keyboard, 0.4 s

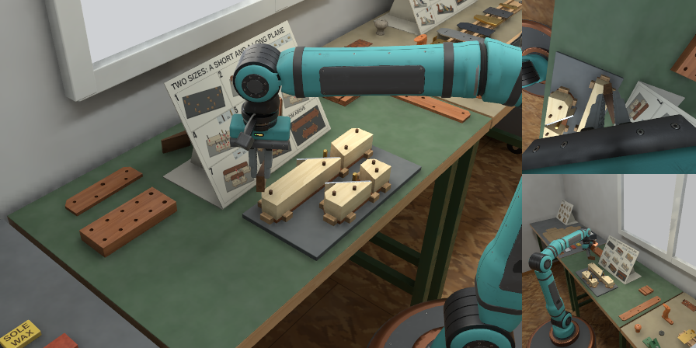R -5 734 1001, 0 100 6, -99 0 10, 16. Base. Camera 1730, 0 60 80, 100 1 0

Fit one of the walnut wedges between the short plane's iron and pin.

> d58 r14 w29 k1 e29 j1 x16
